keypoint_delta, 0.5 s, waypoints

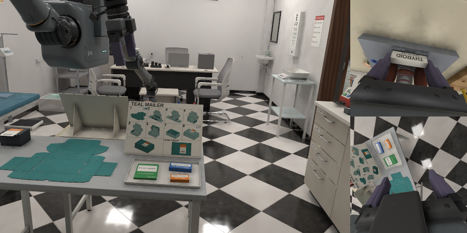R -152 100 984, 17 97 16, -21 19 -96, 94. L -168 625 2128, -5 93 -37, 100 3 -7, 79. Base. Camera 681, 1 28 96, 100 -4 0

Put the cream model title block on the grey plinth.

R500500500 L497502491499504521518509518 B500500500
